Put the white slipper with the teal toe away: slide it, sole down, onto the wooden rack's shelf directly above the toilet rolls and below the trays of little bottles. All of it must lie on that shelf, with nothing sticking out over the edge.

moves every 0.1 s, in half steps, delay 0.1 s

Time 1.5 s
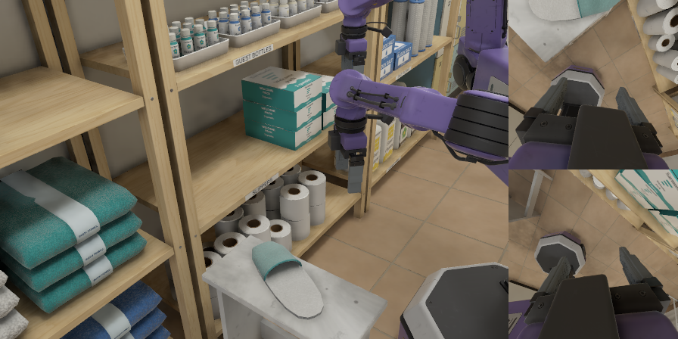C531 R563621559500600500490500599094e620535505 L547647473500600500490500599094e580578397

hold
R491506490500494500500 L502500485
R475516475500486502500 L505500464
R453530454499474502500 L507500432
R437540438499464502500 L509500407
R428546428499458504500 L509500390
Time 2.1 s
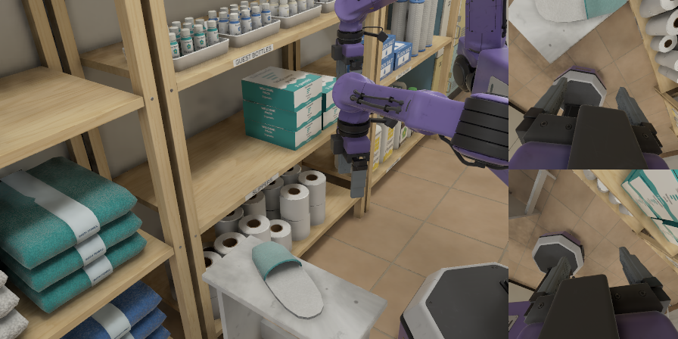C531 R557625553499600500478500598094e617536505 L548647464500600500490500599094e582577389

R424550422499454504500e463512499 L510500386
R426552420497454505500e460512504 L510500396
R426552420497452505500e460508521 L510500417
R428552421497454505500e459508527 L507500447
R431550423497454505500e456514522
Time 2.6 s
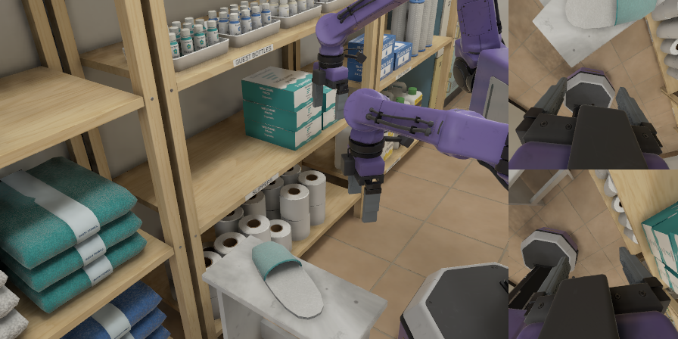C531 R542636537497600498447500585094e609538508 L550647445500600501490499599094e589576371

R433550422497454505500e451520511 L502500491
R434550422495454505500e448526505
R436552421495452505500 L500500498
R439552423495454505500
R441552422497454505500
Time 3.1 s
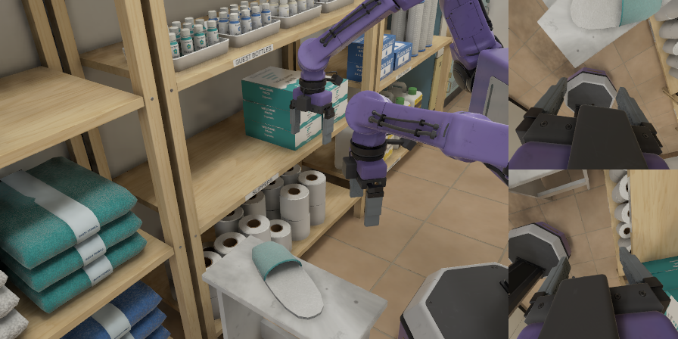C531 R528646521496600494422500562094e598544509 L551647443500600500490500599094e589576371

R443550422497454503500
R445550421497452503500
R447550423495452503500
R450552424495454503500
R450552424495454503500
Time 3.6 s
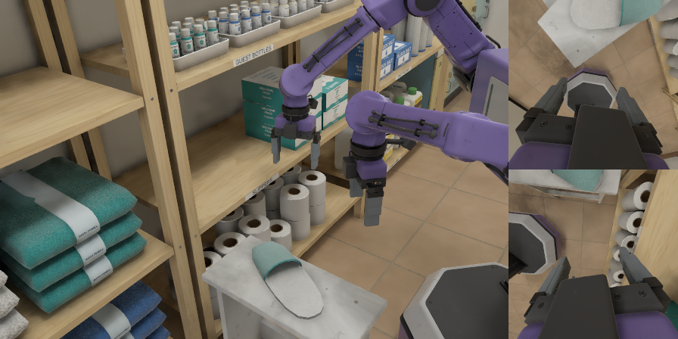C531 R517657504497600490405500533094e586553509 L551647443500600500490500599094e589576371

R451552424495454503500e451560488
R453550423494454501500
R458550424494454501500
R460550426496454501500
R463552427496454501500
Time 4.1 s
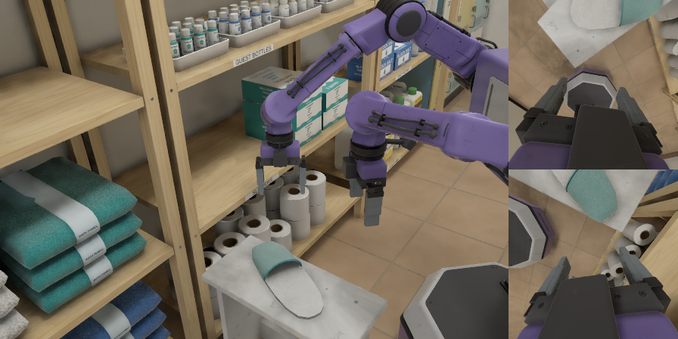C531 R508668488501599486400501500094e576567506 L551647443500600500490500599094e589576371

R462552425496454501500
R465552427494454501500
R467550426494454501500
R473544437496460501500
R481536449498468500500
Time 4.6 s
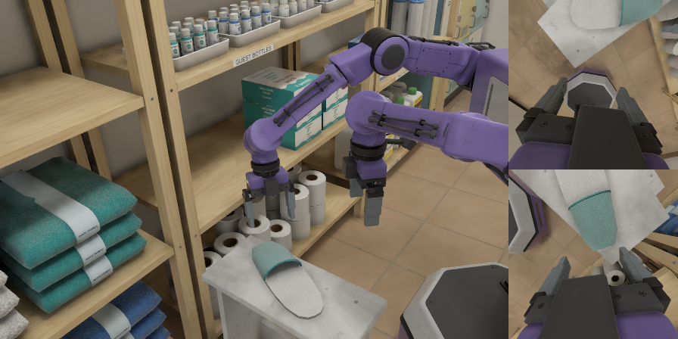C531 R501679473506599484406501467094e569586504 L550647444500600500490500599094e589576371

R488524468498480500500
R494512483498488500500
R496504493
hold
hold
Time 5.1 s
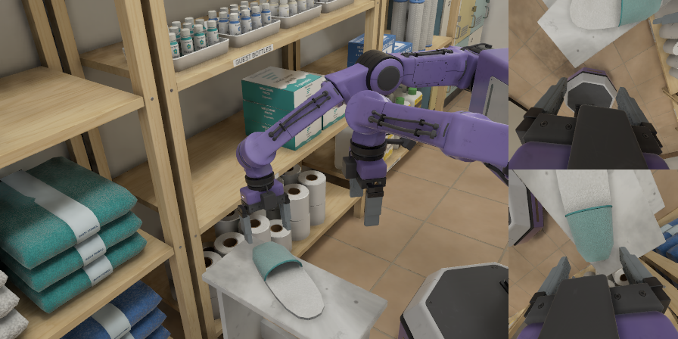C531 R499682469508598484409500458094e568594503 L551647444500600500490500599094e589576371

hold
hold
R500502500
R498514499
R494528500
R494540500
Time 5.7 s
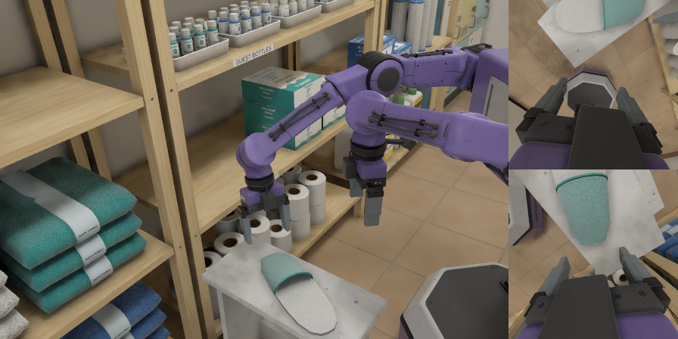C531 R499684469507598484409500458094e567596503 L551647443500600500490500599094e589576371

R496546499500502502500
R500552500
R500554500
R500548500500500500500
R500536500
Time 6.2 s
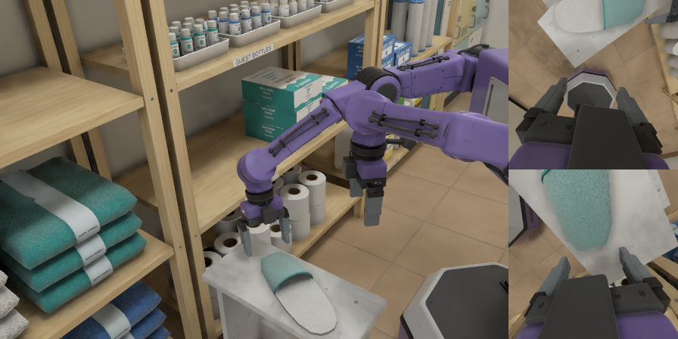C531 R498694469507599484409500459094e567606502 L551647443500600500490500599094e589576371

R500522500
hold
R498504500
hold
hold
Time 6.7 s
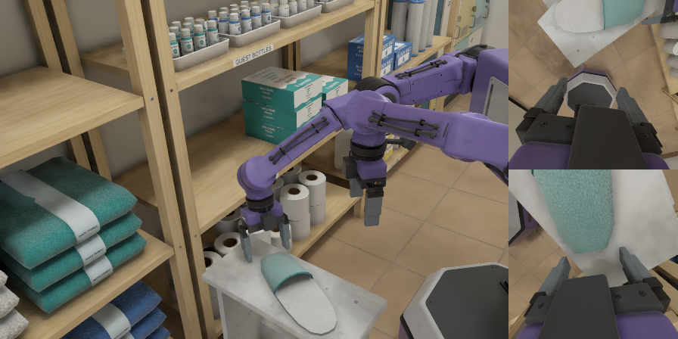C531 R498697469507599484409500459094e567610503 L551647443500600500490500599094e589576371

R500500500500500500482
hold
hold
hold
R500496500500500500464
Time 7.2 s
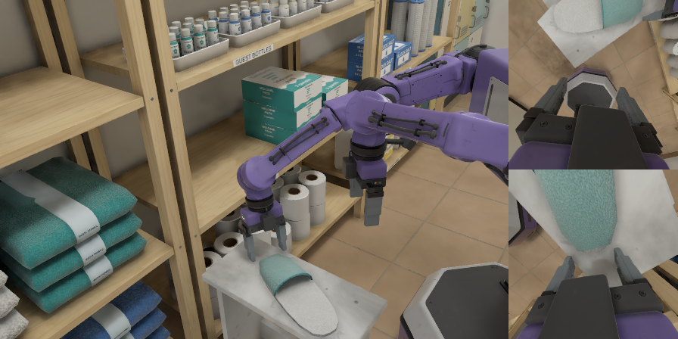C531 R498697469507599484409500459076e567610503 L551647443500600500490500599094e589576371

R502478500
R500454500
R500424500
R500408500
R500412500
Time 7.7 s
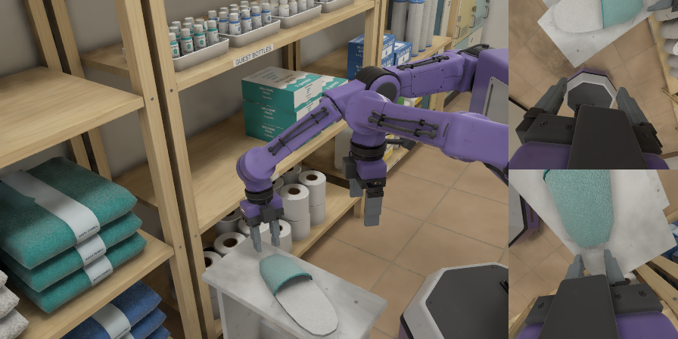C531 R498687469507599484409500459040e567599503 L550647443500600500490500599094e589576371

R502432500
R502460500
hold
hold
hold
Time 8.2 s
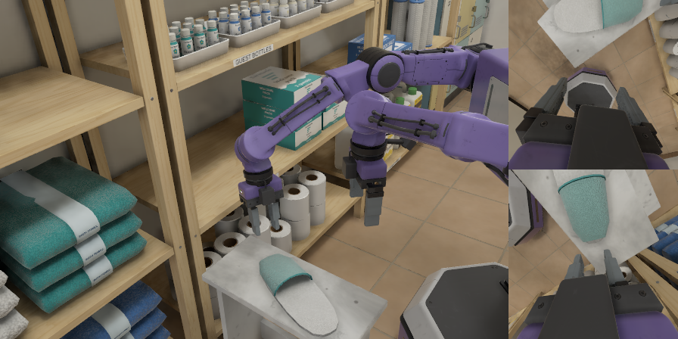C531 R498678469507599484409500459040e568592503 L551647444500600500490500599094e589576371

R505504486500498500540
R511508470500496500540
R518514450500494500536
R522518441500494500500
R521516445
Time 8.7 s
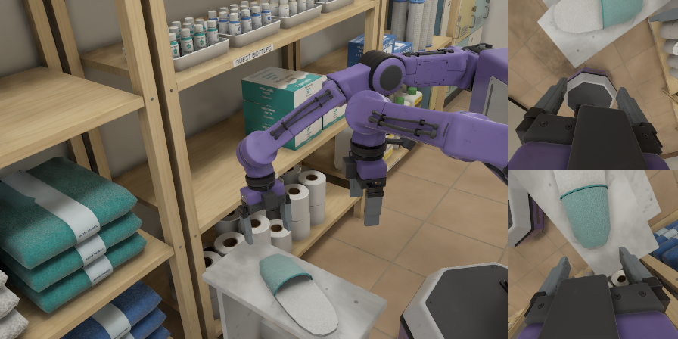C531 R500680462508599485410500456094e568594500 L551647443500600500490500599094e589576371

R514512459500496500500
R508506475
R505502486
hold
R501500498
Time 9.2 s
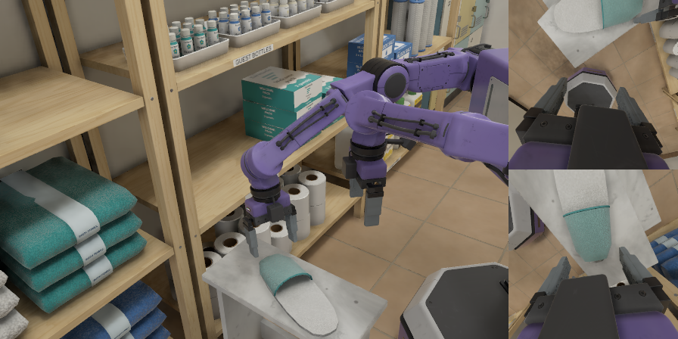C531 R503681456508599485411500455094e569596497 L550647443500600500490500599094e589576371

hold
hold
R500514502
R501530504
R501544504
R500548502
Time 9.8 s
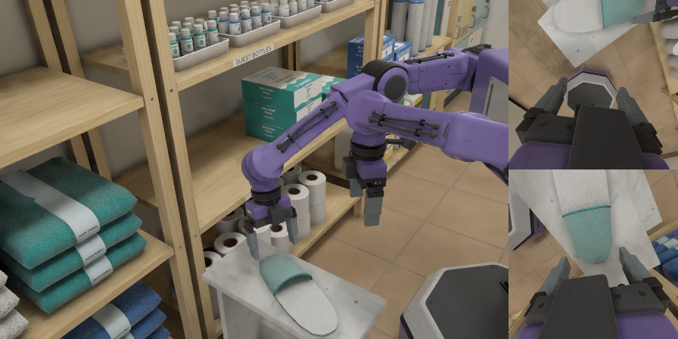C531 R503685457508599485411500455094e569599497 L551647443500600500490500599094e589576371

R500552500
R500554500
R500548500
R500536500
R500522500
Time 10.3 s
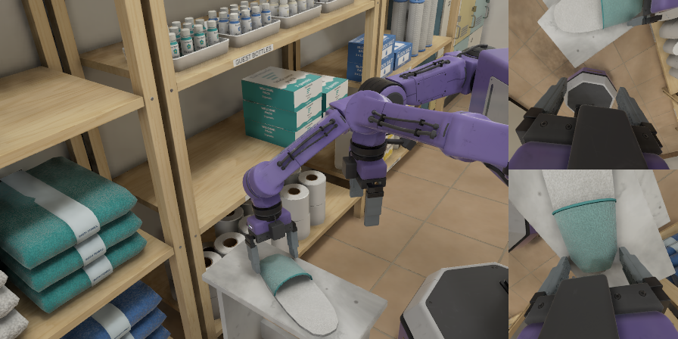C531 R503695457508598485411500455094e569610497 L550647443500600500490500599094e589576371

R500512500
hold
hold
hold
R500500500500500500482
hold
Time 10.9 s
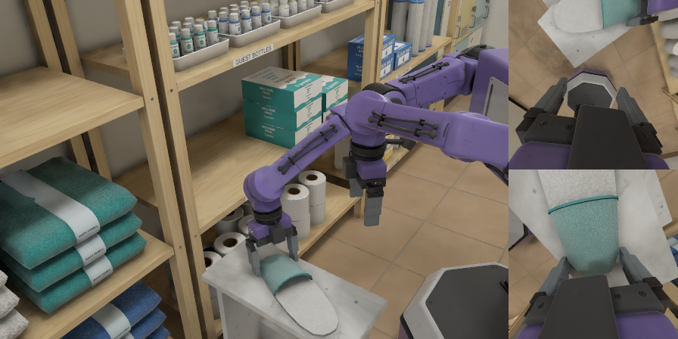C531 R503697457508599485411500455094e569611497 L551647443500600500490500599094e589576371

R500500500
hold
R500488500500500500490
R500466500500500500490
R500438498500500500490
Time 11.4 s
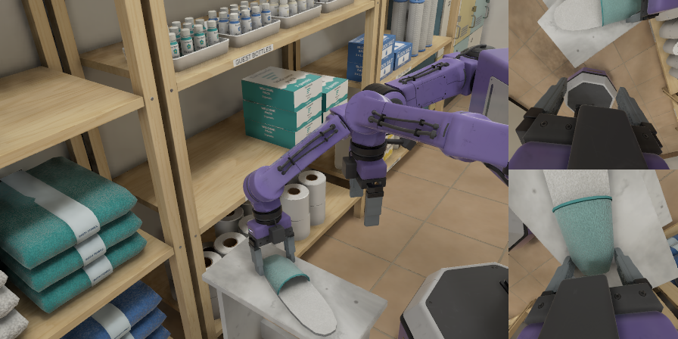C531 R503696457508598485411500455072e569610497 L550647443500600500490500599094e589576371

R500414500500500500490
R500408500500500500490
R500420500500500500490
R502446500500500498490
R502472501500500498490
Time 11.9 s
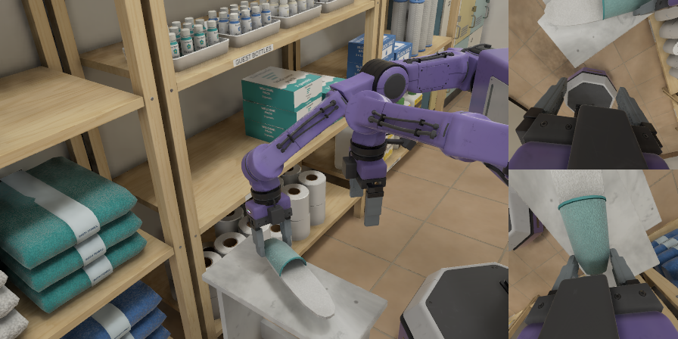C531 R502680457507599485411500455058e569594497 L551647443500600500490500599094e589576371

R502490501500500498490
R500498500500500500490
R500500500500500500490
R500500500500500500490
R503500514500506500500
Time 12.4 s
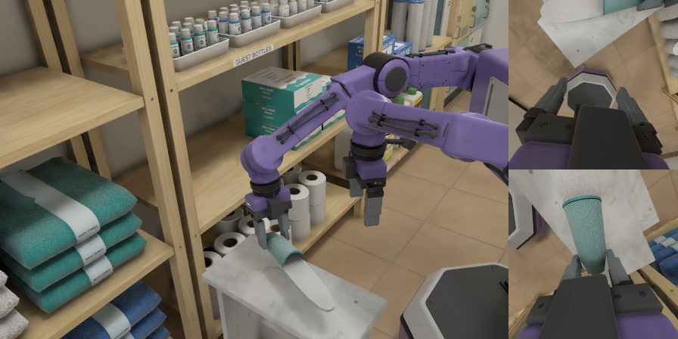C531 R503678457508598485411500455047e569593498 L551647443500600500490500599094e589576371

R512500538500514500500
R520498571500526500500
R530498602500536500493
R537498621500544500504
R542498630500546500500
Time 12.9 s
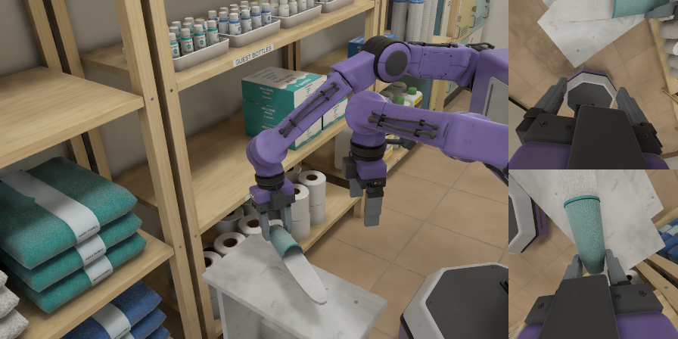C531 R506678469505598483405500469045e571579504 L550647443500600500490500599094e589576371

R542498630500548500500e521424550
R542500630500546498500
R540500630501546498500
R540500632501546498500
R540500630502548500500
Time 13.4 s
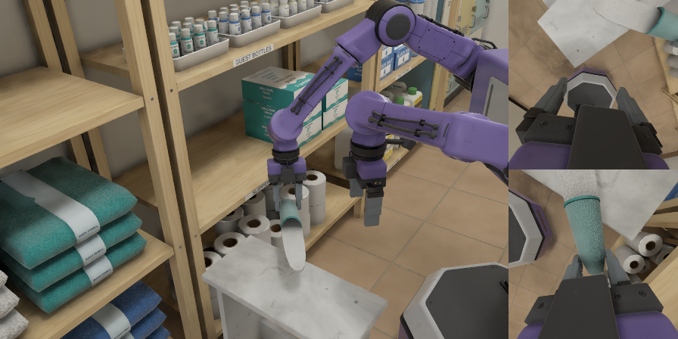C531 R514678496499598482400500503045e575565516 L551647443500600500490500599094e589576371

R540500630500548500500
R524502624500548500500e511478551
R495508617500546498500
R461514605501544498500
R429516595502542500500
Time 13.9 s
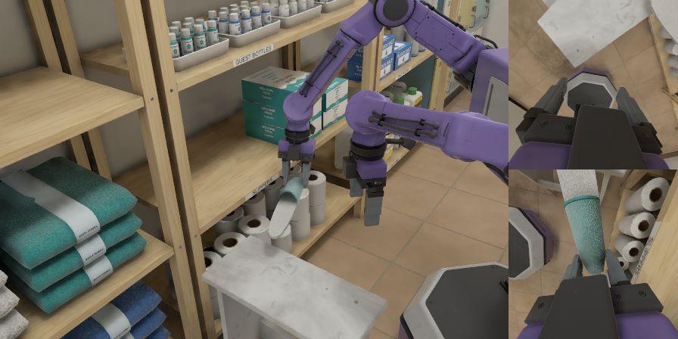C531 R519679522493598483407500537045e576562527 L551647444500600500490500599094e589576371

R411516587502538501500
R404514583500532502500
R403512579500528502500
R406512576500522502500
R413510570500516502500
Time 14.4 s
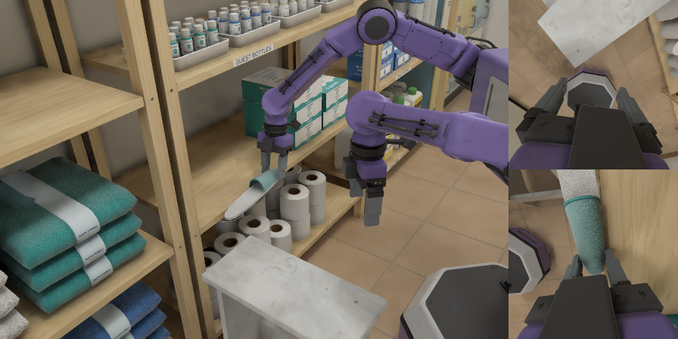C531 R500682540490599486419501559045e569577533 L551647444500600500490500599094e589576371

R421510562
R431510555
R442510546
R457508534
R476504521
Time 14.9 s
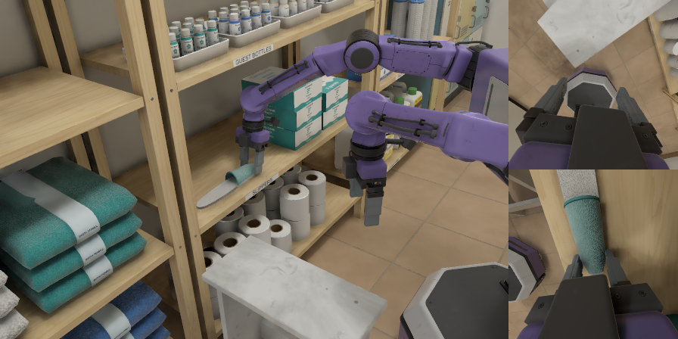C531 R485684552489598486422500563045e565597540 L551647444500600500490500599094e589576371

R491502506502502500500
hold
hold
hold
R500502500502500500540
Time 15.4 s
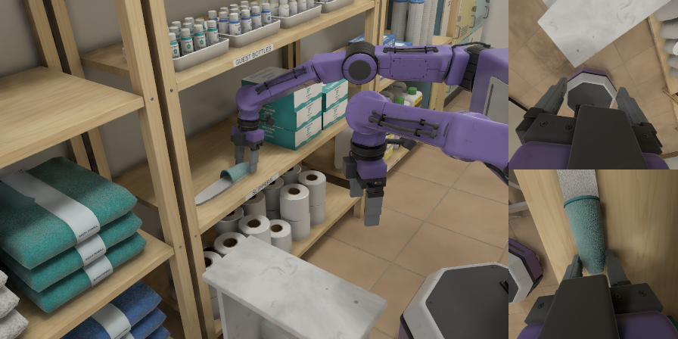C531 R483684554488598486423500563045e565600541 L551647444500600500490500599094e589576371

R500502500502500500540
R500500500502500500537
hold
hold
hold
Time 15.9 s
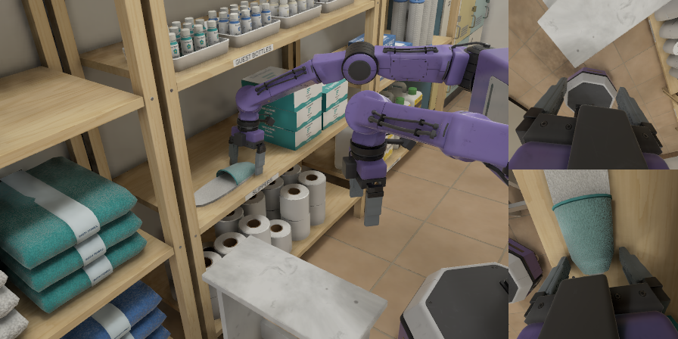C531 R483684554489598487423500563094e565600541 L551647444500600500490500599094e589576371

R500488500
R500466500
R505438497
R514416488
R532418471e518388475
R557442450e527378460
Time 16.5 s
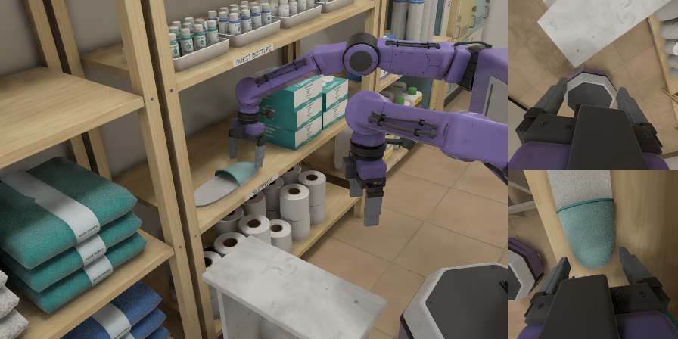C531 R484674553488598487423499563094e567587539 L550647444500600500490500599094e589576371

R582468433e535378450
R595484426
R596488424
R594490424
R584492433
